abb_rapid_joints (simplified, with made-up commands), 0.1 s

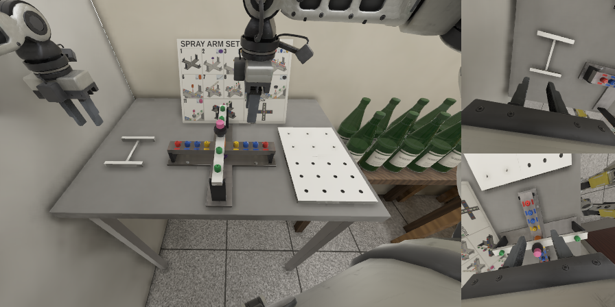R joints 116 46 -106 102 -72 88 -16, 442 -199 187, 2 2 -100, -93 36 -1, 50. L joints 100 19 -101 46 102 -92 5, 599 194 148, -1 0 -100, -36 -93 0, 36. Torso joints 459. Base. Head -20 46. Camera 115 -28 419, 65 -24 -72, -34 -94 0
T_ROB_R: MoveAbsJ [116.1,45.8,-106.0,101.6,-72.1,88.1,-15.8], v10, fine, tool0;
T_ROB_R: g_MoveTo 49.8;
T_ROB_L: MoveAbsJ [100.2,19.4,-101.0,46.0,102.4,-91.6,5.0], v10, fine, tool0;
T_ROB_L: g_MoveTo 35.6;
Set_torso [459.2];
Set_base [0.0,0.0,0.0];
Set_head [-20.0,46.4];

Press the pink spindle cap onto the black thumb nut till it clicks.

T_ROB_R: MoveAbsJ [117.2,51.4,-106.2,106.1,-72.5,89.6,-16.6], v300, fine, tool0;
T_ROB_L: MoveAbsJ [100.1,19.4,-101.0,46.0,102.4,-91.5,5.0], v10, fine, tool0;
